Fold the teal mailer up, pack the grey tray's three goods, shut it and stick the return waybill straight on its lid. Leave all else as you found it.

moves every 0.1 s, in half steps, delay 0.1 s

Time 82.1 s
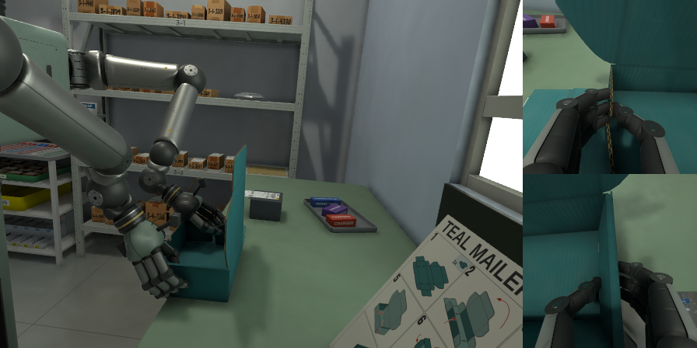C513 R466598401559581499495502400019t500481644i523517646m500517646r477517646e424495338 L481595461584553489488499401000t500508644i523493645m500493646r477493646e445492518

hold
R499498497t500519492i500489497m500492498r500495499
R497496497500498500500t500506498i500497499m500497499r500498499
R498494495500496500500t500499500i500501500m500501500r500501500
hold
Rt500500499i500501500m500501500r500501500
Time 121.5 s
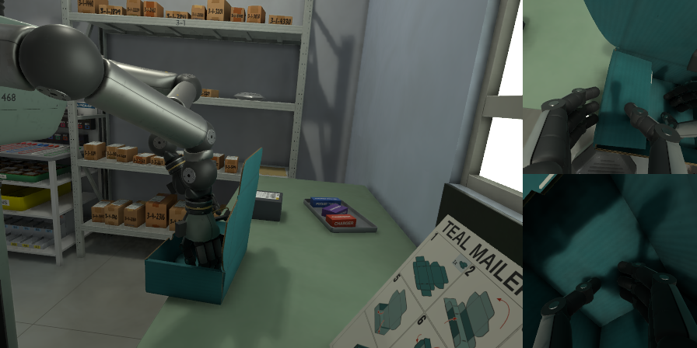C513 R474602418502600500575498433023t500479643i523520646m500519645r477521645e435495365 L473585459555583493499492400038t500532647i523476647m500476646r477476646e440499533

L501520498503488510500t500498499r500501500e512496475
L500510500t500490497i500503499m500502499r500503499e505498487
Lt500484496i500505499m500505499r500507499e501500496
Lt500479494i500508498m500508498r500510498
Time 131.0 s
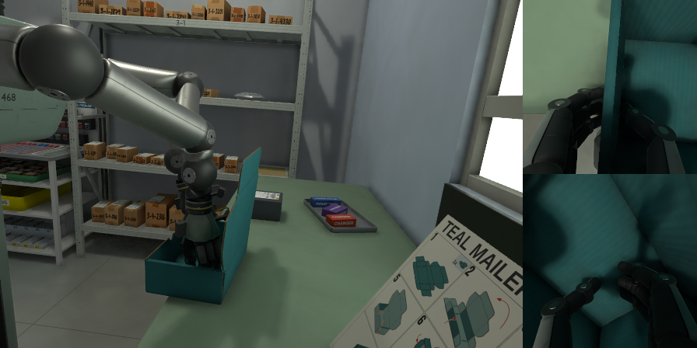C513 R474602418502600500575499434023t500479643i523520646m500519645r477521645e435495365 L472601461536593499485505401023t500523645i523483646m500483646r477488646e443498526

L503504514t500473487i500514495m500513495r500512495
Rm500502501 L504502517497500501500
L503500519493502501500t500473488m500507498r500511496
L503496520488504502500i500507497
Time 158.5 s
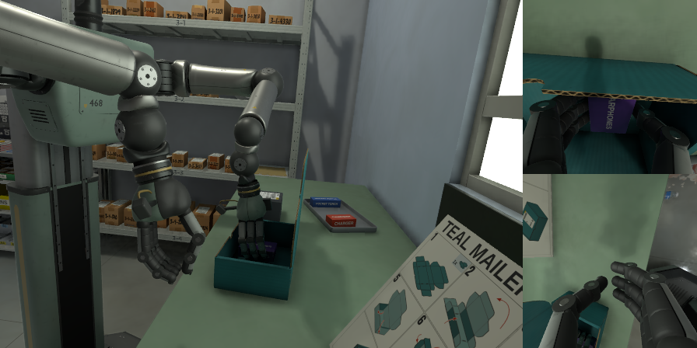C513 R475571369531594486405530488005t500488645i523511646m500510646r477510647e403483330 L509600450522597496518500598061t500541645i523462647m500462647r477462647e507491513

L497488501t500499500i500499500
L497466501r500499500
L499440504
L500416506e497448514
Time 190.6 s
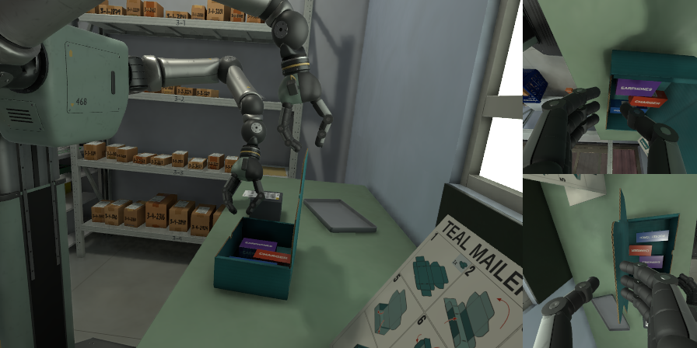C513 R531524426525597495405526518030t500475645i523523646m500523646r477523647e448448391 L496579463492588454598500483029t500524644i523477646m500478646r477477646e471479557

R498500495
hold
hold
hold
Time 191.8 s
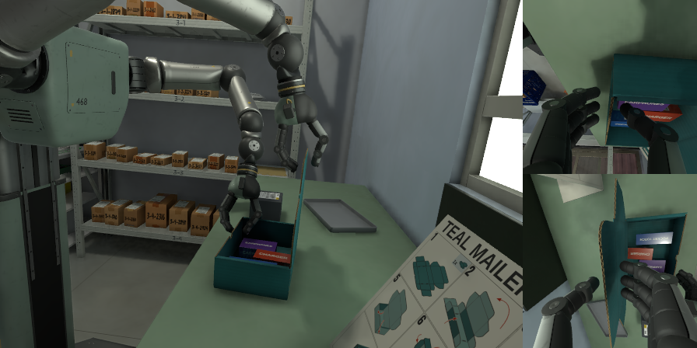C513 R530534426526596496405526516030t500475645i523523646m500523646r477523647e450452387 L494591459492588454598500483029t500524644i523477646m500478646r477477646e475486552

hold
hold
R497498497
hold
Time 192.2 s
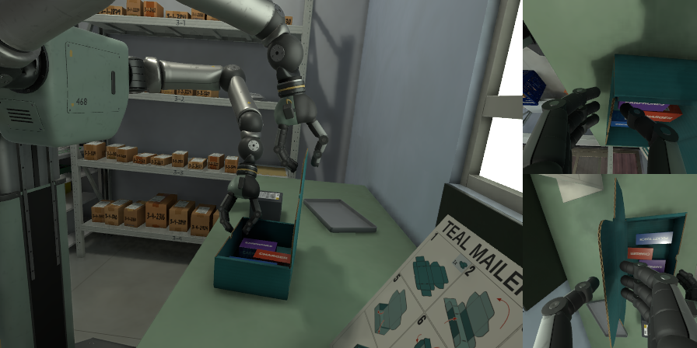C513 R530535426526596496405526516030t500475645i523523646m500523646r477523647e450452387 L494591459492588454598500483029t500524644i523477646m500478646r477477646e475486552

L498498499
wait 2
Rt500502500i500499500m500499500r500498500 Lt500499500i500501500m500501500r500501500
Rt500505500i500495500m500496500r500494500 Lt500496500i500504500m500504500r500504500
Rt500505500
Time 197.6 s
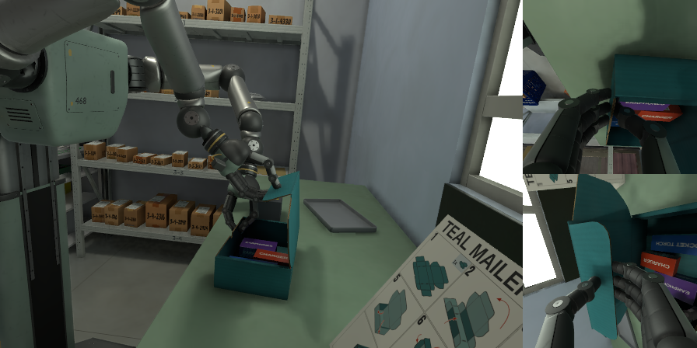C513 R510554429578561487439579511018t500477646i523512647m500512646r477512647e452457386 L494591459492588454598500482000t500510644i523494646m500495646r477495646e475486551

R438494505501502518500t500493498i500516499m500514500r500515500e490478498
R431480496503500520500t500490498m500511500e479468477
R436474483504500523500t500492499i500506501m500506501e472470457
R461482484502500516500t500494499
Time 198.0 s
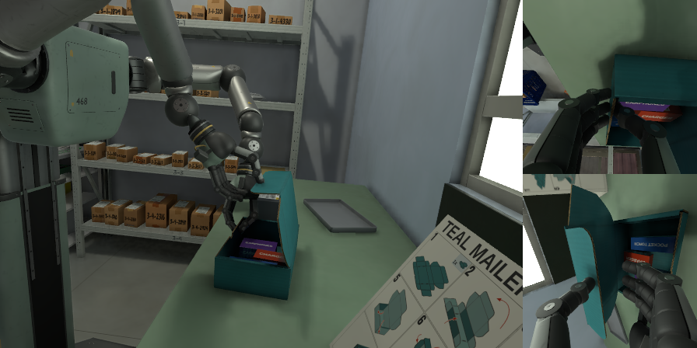C513 R498551429569571488430570512041t500468644i523528646m500527646r477527646e450453384 L494591459492588454598500482000t500510644i523494646m500495646r477495646e475486552

R485494494t500498500i500500501
Rt500503501
Rt500505501 L500498500
R500498500t500505501
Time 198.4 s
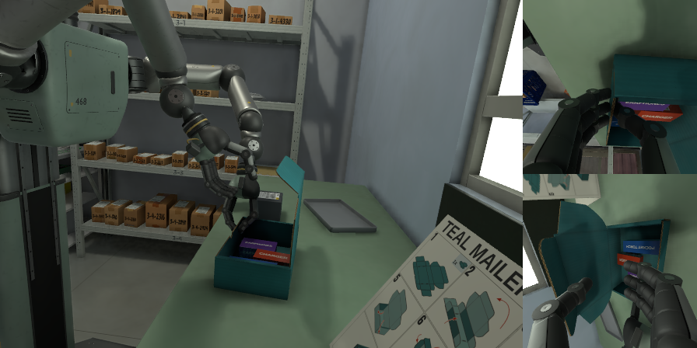C513 R495550428566574489427567513045t500466644i523528647m500528647r477528646e447450380 L494591459492588454598500482000t500510644i523494646m500495646r477495646e475486552

hold
R499498480507500505500 Lt500491496i500504498m500505498r500505498
R504500452521500513500 Lt500499500i500501500m500501500r500501500
R507500428530500516500 Lt500501500i500499500m500499500r500499500
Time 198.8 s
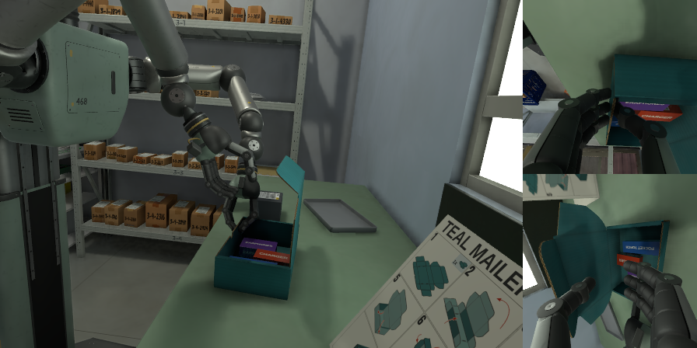C513 R495550426564577491425564515041t500470645i523528647m500528647r477528646e446450377 L494591459492588454598500482000t500510644i523494646m500494646r477494646e475486551

R507500417532502517500
R508500421532500517500 Lt500501499i500499499m500499499r500499499
R510500426532500517500e416546391 Li500499500
R514502422531500519500 L499478508t500505500i500495500m500495500r500495500
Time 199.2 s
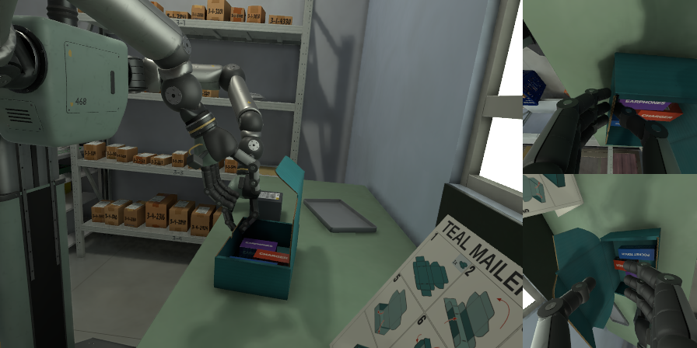C513 R497551409553584510417548529041t500470645i523528647m500528647r477528646e431459344 L494591459492588454598500483002t500512644i523493646m500493646r477493646e475486552

R518502417531500519500 L502442522t500510500i500490500m500489500r500489500
R521502416532500517500 L515426538498496499500t500513501i500487501m500486501r500487501e476458540
R523502416532500517500 L530436553496492500500t500513501i500486501m500486501r500486501e470466548
R531502428529500518500 L543452565493488501500t500512500i500488500m500488500r500488500
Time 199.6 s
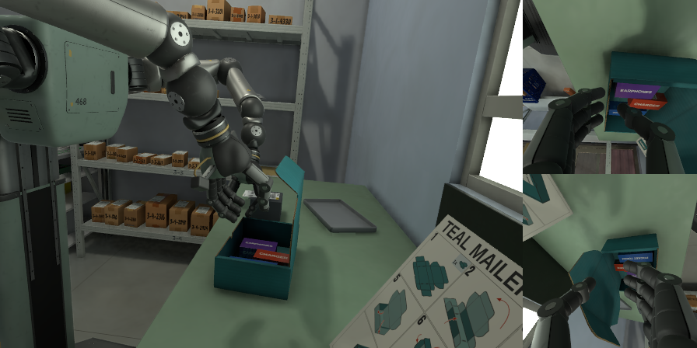C513 R502551391541586531412528539041t500470645i523528647m500528647r477528646e415469328 L497579465493588453599499485023t500522644i523482646m500481647r477482647e471480557

R548504444529502518500 L554462569491486501500t500507500i500492500
R569504463529502518500 L559468573491486501500t500503500
R588504484529500518500 L557470572493486501500
R574502497523500513500 L560466565493484501500
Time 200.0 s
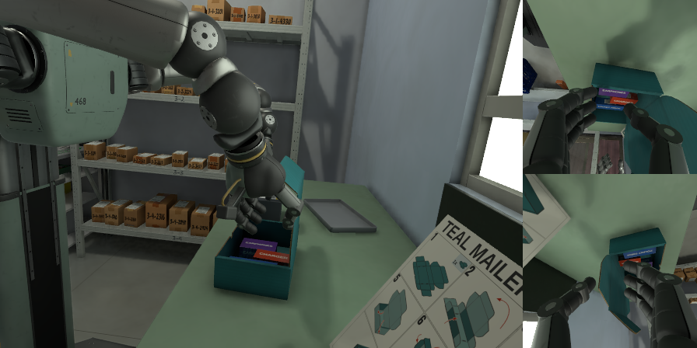C513 R514552380528582550410505543041t500470645i523528647m500528647r477528646e417474328 L509571480498585447600499495040t500530645i523473646m500472647r477472647e464479569

R536500501 L566460550491484501500
R504496500 L568454529491486501500e502486494
L571450507494488500500e520486471
L577448490494488500500e529488460
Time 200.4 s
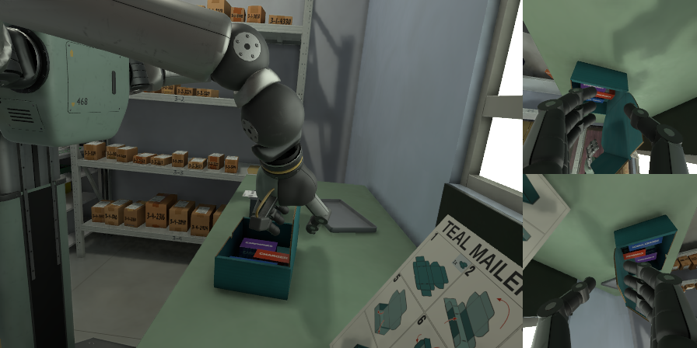C513 R522553381525579556410498543041t500470645i523528647m500528647r477528646e427476334 L524562489503581442600501506040t500530645i523472646m500472646r477472647e460477573

L578452482495488502500
L560462485496492500500
L526482493498496499500
hold
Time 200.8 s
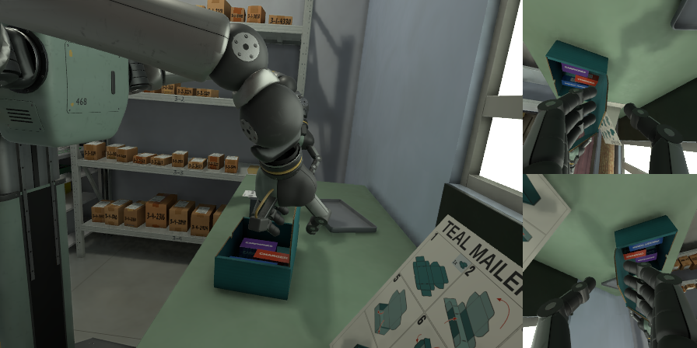C513 R522553380525579556410498543041t500470645i523528647m500528647r477528646e427476334 L539554486507579439599502513040t500530645i523472646m500472646r477472647e466475565

hold
hold
hold
hold
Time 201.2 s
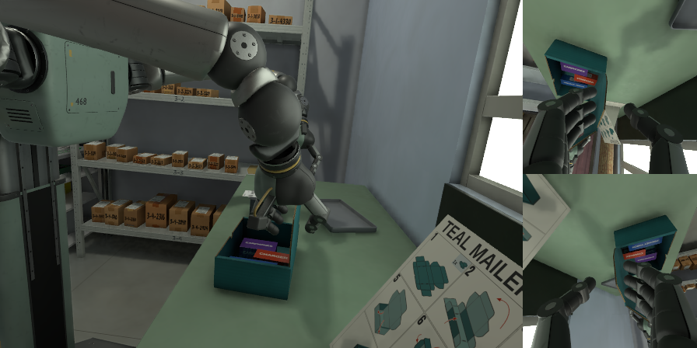C513 R522553381525579556410498543041t500470645i523528647m500528647r477528646e427476333 L539553486507579439599501514040t500530645i523472646m500472646r477472647e466475565

R499500502 L497502501
hold
hold
hold
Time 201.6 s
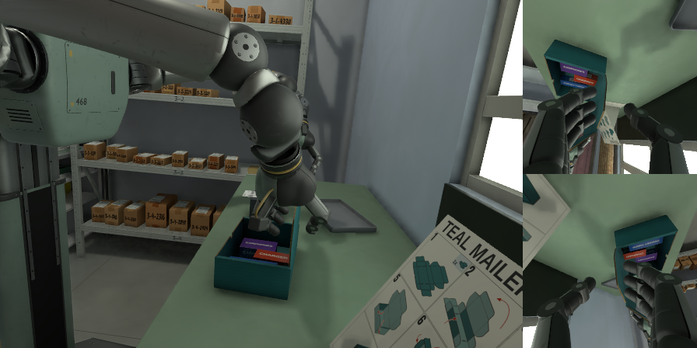C513 R522553381525579556410498543041t500470645i523528647m500528647r477528646e427477334 L539554486507579439599501514040t500530645i523472646m500472646r477472647e466475565

R497512529501504498500t500504500i500496500m500496500r500497500e507504505 L490512470499496497500t500497500i500503500m500503500r500503500
R497526557501508498500t500505500i500494500m500495500r500496500 L484524442499494497500t500495500i500505500m500505500r500505500
R499526556t500505500m500495500r500496500 L485526445
R502518538t500505500i500494500m500495500r500496500 L491516462500498500500t500495500i500505500m500505500r500505500
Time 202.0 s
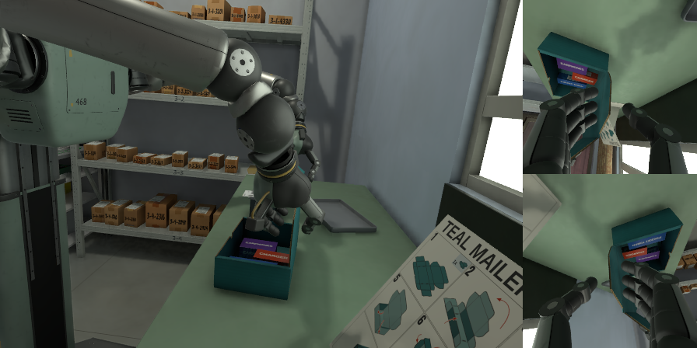C513 R522557388527579555411499546034t500473645i523524647m500525647r477526646e427477334 L537557479510579439599500516034t500527645i523476646m500475646r477475646e467477564

R502510522501504498500t500505500i500494500m500495500r500496500 L493510480500496500500t500496500i500505500m500505500r500505500
R496504511500506500500t500505500i500494500m500495500r500496500 L493502491501494498500t500496500i500505500m500505500r500505500
R491498505498508499500t500505500i500494500m500495500r500496501 L491498496500492500500t500496500i500505500m500505500r500505500
R490496504500512500500t500505500i500494500m500495500r500496501 L487498499500488500500t500496500i500505500m500505500r500505500
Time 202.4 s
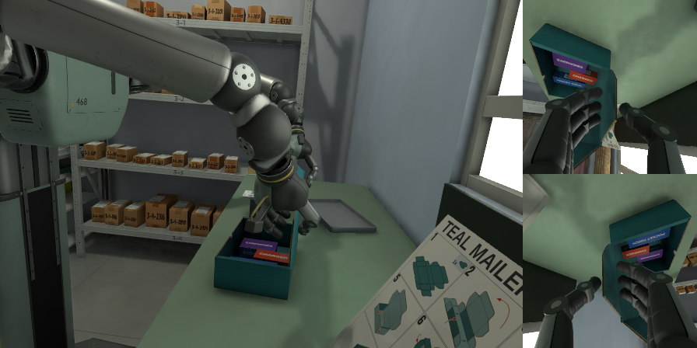C513 R522559393529579554413499549023t500478645i523518647m500519647r477521646e428480334 L537559474512579440598500520024t500523645i523481646m500481646r477481646e468478562

R484498507500522500500t500505500i500494500m500495500r500495500 L483500500500478500500t500496500i500505500m500505500r500505500
R478500511500532500500t500505500i500494500m500495500r500494500 L478500496500470500500t500496500i500505500m500505500r500505500
R478498513500536500500t500505500i500494500m500495500r500494500 L476498495500466500500t500496500i500505500m500505500r500505500
R479498515500536500500t500499500i500494500m500495500r500494500 L475496492500466500500t500496500i500505500m500505500r500505500
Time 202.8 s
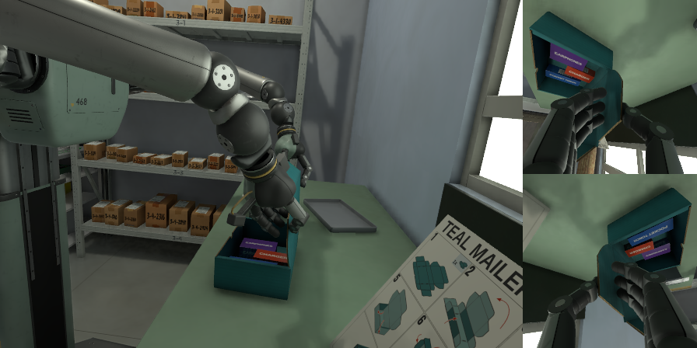C513 R519559394539579547424499565013t500483645i523511647m500513647r477516647e424481331 L533560474522579443593500537015t500518645i523487647m500486647r477486647e466480567

R480498518498536499500t500499500i500494500m500494500r500500499 L476498490500466500500t500501500i500505500m500505500r500505500e495496507
R481498520500536500500m500494499 L477498489499466497500i500505500m500505500r500500499
R484498524500536500500m500494499 L477498487499466497500i500505500m500505500r500499500
R483500526500534500500t500507497i500498498m500499499r500496499e518490514 L479498483500466500500t500497499i500500499m500500499r500501500
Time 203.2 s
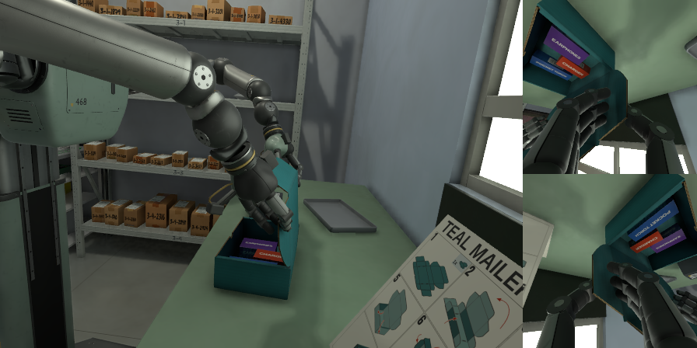C513 R516559397551579534445499583010t500479646i523505647m500507646r477515646e421482328 L529559472538579451580500560012t500522646i523492647m500492647r477489646e464480569

R488500525500534500500t500512496i500497498m500499499r500493499e525488519 L482498480499466502500t500492497i500501499m500501499r500504499
R491500527500536500500t500515494i500495497m500498498r500492498 L483498478500466500500t500487496i500502498m500502498r500506498
R493498529500536500500r500495499 L484500476500466500500t500485495i500504499m500504499r500506498
R494498530500536500500t500511496i500498499 L484500474500466500500i500503499m500503499
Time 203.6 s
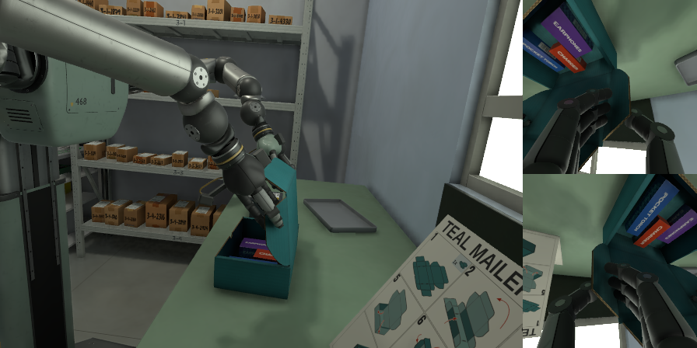C513 R514559402558579519469499595002t500484644i523501645m500504645r477510645e425480331 L526559469549579462561500579008t500519645i523495645m500494645r477492646e467479565

R497498529500536500500m500499500 L487498473500466500500r500503499
R501498530498536499500i500499500r500498500 L489498474500466500500i500502499m500502499r500503499
R503498531497536501500 L491498473500466500500e532484420
R503498529500534500500i500497499 L495498474500468500500e528482419
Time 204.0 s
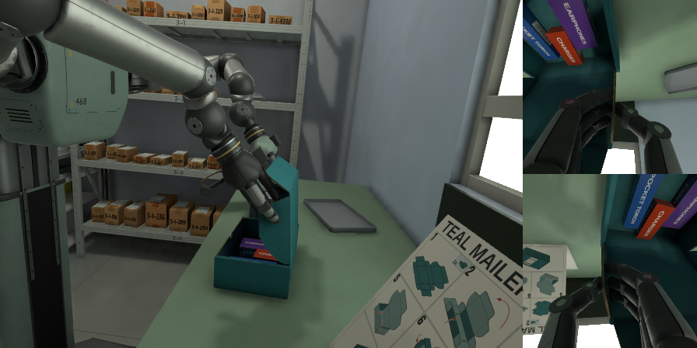C513 R514559406561579503496500600000t500486644i523502645m500504645r477508645e435478340 L524560464557578476539500592000t500514643i523496645m500496645r477495645e473477553

R503496520500520500500t500508497i500495498 L496496483500480500500m500501500
Lt500492497
Ri500494497
R498498506500500500500
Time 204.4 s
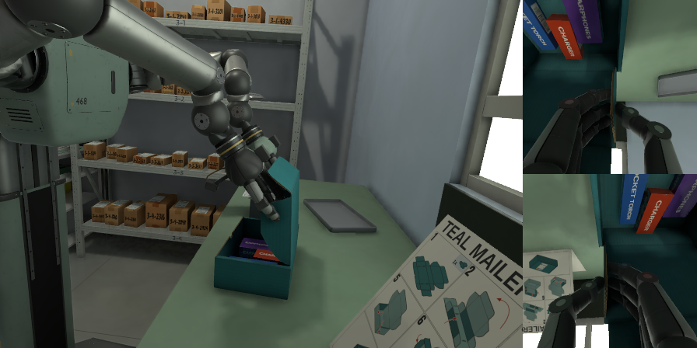C513 R514559409561579495509500600001t500484645i523503646m500503644r477507645e442476349 L524560462560578483527500596000t500515644i523495645m500497645r477496644e477474543

hold
hold
R489502506502496501500t500507498i500495498 L488502497499504502500t500494498i500503499
R480506507504492500500t500502499i500498499 L478504500497506503500t500498499i500501500
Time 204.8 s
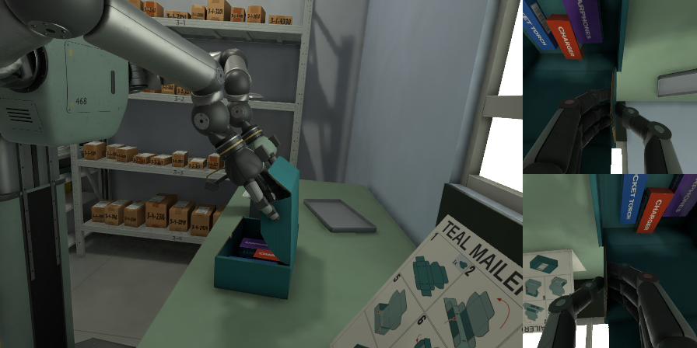C513 R514559409561579495510499600001t500484645i523503646m500503644r477507645e442476349 L524560462560578483527500596000t500515644i523495645m500497645r477496644e477474543

R482504501504492500500t500500499i500501500 L481502503495508502500t500501500i500499500m500499500
R489500496504492500500t500499500m500501500r500501500 L491500507495508502500r500499500
R495500491504492501500i500501500m500502500r500502500 L498500510495508502500m500498500r500498500
R496500490506492502500t500500499i500502500 L499500513495508502500t500500499i500498500m500498500
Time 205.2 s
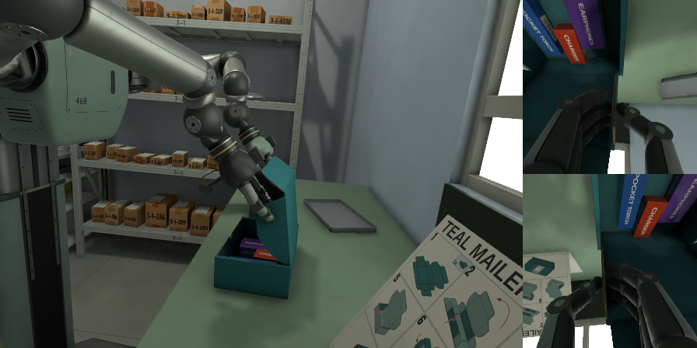C513 R512559408562578501504496600004t500481645i523503646m500504644r477507645e438478344 L522560463558579477531504595004t500518644i523494646m500496645r477496644e475476548

R494500487506492500500t500498499i500504500m500504500r500504500 L500498515495508502500t500502499i500496500m500496500r500496500
R493498484505494498500t500494499i500509500m500510501r500510501 L500496515496506500500t500507500i500490500m500490501r500490501
R495498481506494500500t500490500i500516501m500516502r500513502 L501498518496506500500t500512500i500485501m500483502r500484502
R488498480506494500500t500486500i500517501m500517502r500514501 L497498523495506502500t500516500i500484501m500482502r500483502
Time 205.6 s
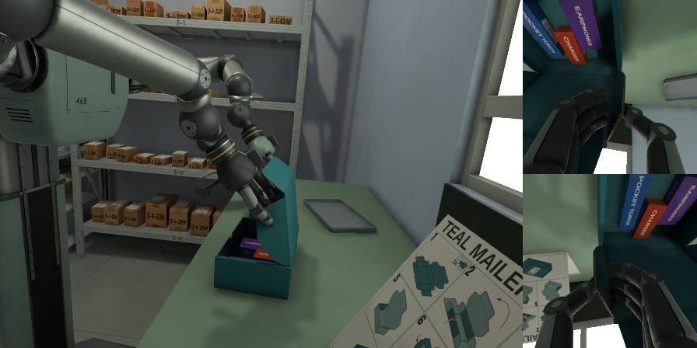C513 R511560406562578507499492600015t500477645i523509646m500510645r477514646e433480338 L522560466556578471536508593015t500522644i523488646m500490645r477489645e472478556

R454496486504494500500t500483499i500517500m500516501r500513500e458498466 L463496533495506502500t500519500i500485501m500483501r500484501
R415494486504494500500t500487499i500515500m500514500r500513500 L428494545496506500500t500513500i500486500m500486500r500486500
R418496458504494500500t500490500i500514500m500513500r500513500 L438496570496506500500t500510500i500487500m500487500r500487500e438510585
R440504424506494500500t500492500i500513500m500513500r500512500 L473502590495506502500t500508500i500488500m500488500r500487500
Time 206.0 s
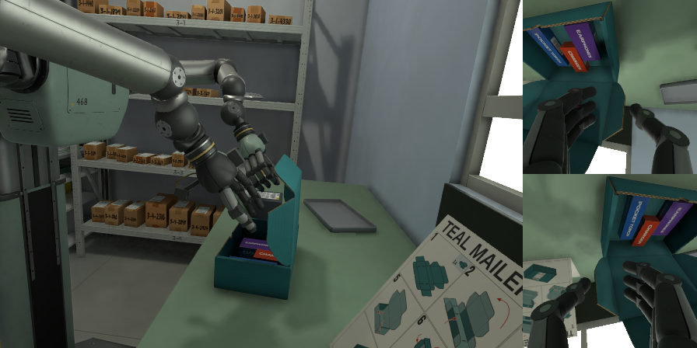C513 R499559401561578513494488599050t500461644i523529646m500530646r477530646e423480330 L513560474553578466541512591052t500540644i523470647m500470647r477470646e465480567

R469508406506494500500t500491500i500512500m500512500r500512500 L506508597495506502500t500510500i500488500m500488500r500488500
R494510403506494500500t500489500i500512500m500512500r500512500 L530510592495506502500t500511500i500488500m500488500r500488500
R538506427504494500500t500488500i500512500m500512500r500512500 L562506555495506502500t500511500i500489500m500489500r500489500
R579502454504494500500t500492500e525498508 L591500515496506500500t500507500
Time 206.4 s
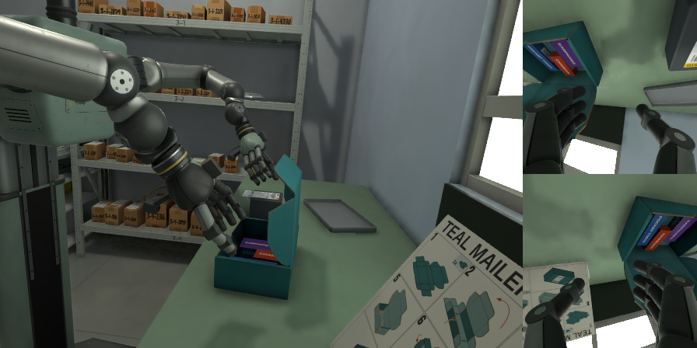C513 R495561381561577519490483598075t500451645i523544647m500544647r477544647e399486318 L516561494550577461544516588077t500550645i523455647m500455647r477455647e447486587

R602500476504494500500t500496500e564488523 L605498486497504501500t500503500
R607496485503496499500t500500501 L604498472497504501500t500499500e561490445
R603492490503498499500t500502500 L599494468497504501500m500499500e561490438
R593490494503498499500 L589488471496504500500t500498500e554490440
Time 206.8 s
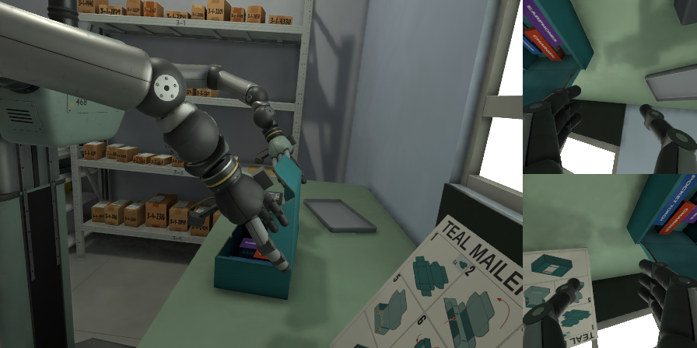C513 R518561376560577524486481597087t500446645i523550647m500550647r477550646e409485322 L539562491548576456548519586086t500554645i523450647m500450647r477450646e455485579

R555494498503498499500t500501500 L552492484e533496461
R515496500 Le512502486
L496496500
R494496500
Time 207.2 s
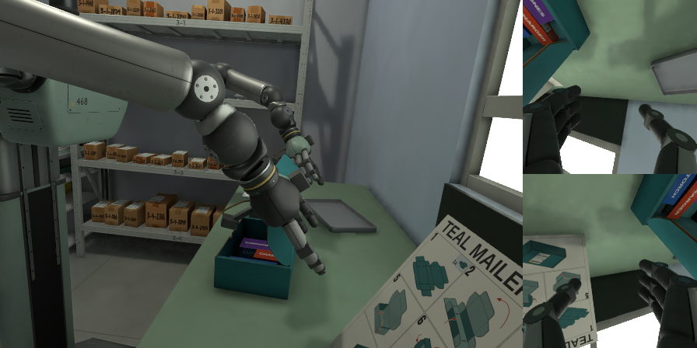C513 R528560376559576526485479597085t500448645i523550647m500550647r477550646e418485327 L549561488546576455549521585085t500553645i523450647m500450647r477450646e463484571

hold
R500500500
hold
L499500502
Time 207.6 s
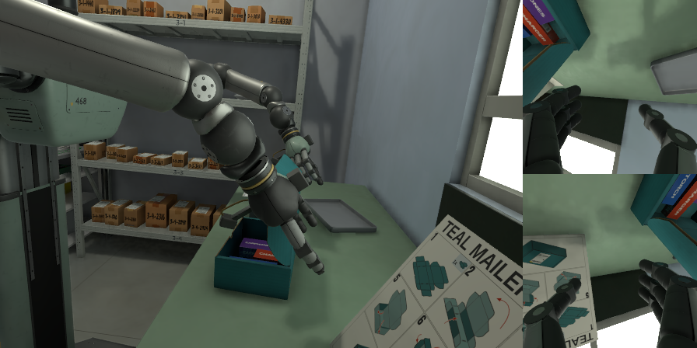C513 R528560376559576526485479597085t500447645i523550647m500550647r477550646e418485327 L549561488547576455549521585085t500553645i523450647m500450647r477450646e463484571

hold
hold
hold
hold
R501498518498500499500 L494498483
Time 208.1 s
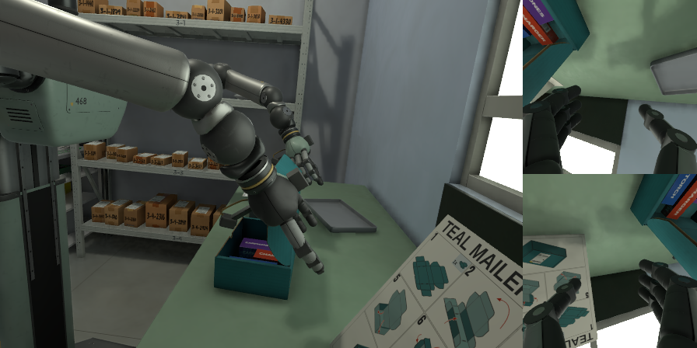C513 R528560376559576526485479597085t500447645i523550647m500550647r477550646e418485326 L549561488547576455549521585085t500553645i523450647m500450647r477450646e463484571

R503496536 L488496465
R500496543 L481496460502500501500
R496498542 L480498464
R495498539 L481498467
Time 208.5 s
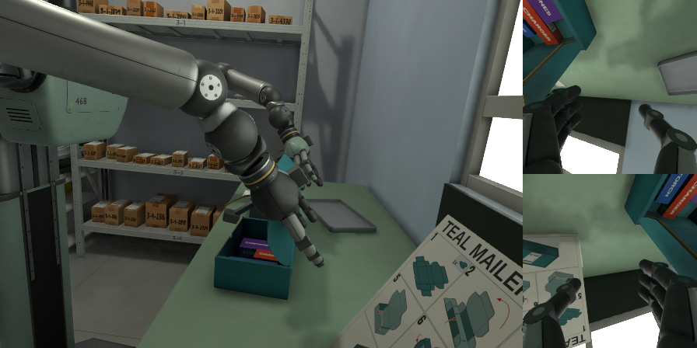C513 R529560382560576525485480597085t500447645i523550647m500550647r477550646e421485328 L547561482547576455549520585085t500553645i523450647m500450647r477450646e465484569

R497498535 L484498470
R499498530 L487496473
R500498526 L490498477i500498500
R500498517 L493498484i500496499
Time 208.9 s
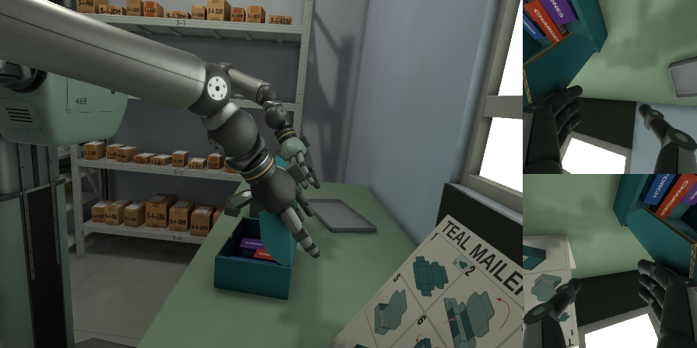C513 R528560389560576525485480597085t500447645i523548647m500550647r477550646e424485330 L544561476547577456549520585085t500553645i523453647m500450647r477450646e467484566

Ri500506499 Li500493499
Ri500508499 Li500491499
Ri500510499 Li500489499
R497498503i500511499 L497496497i500487499
